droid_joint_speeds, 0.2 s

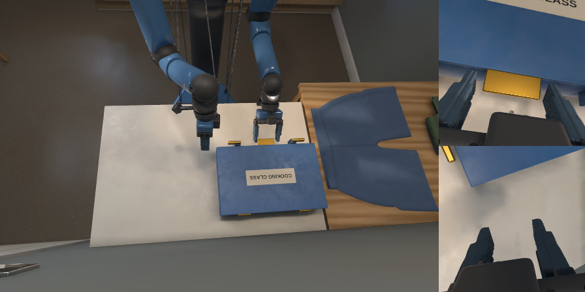R joints -29 11 115 -10 -109 -61, 492 -28 220, 34 0 -94, 94 -8 34, 50. L joints 4 -24 116 3 -47 -5, 445 231 90, 71 1 -70, 1 -100 0, 84. Torso joints 733. Base. Camera 751 -47 947, -31 9 -95, 6 100 7

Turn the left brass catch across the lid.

[-0.05, 0.01, -0.03, -0.02, 0.02, 0.05, 0.47, -0.04, -0.02, 0.16, -0.08, -0.22, 0.07, 0.11, 0.000, 0.000, 0.000, 0.00]
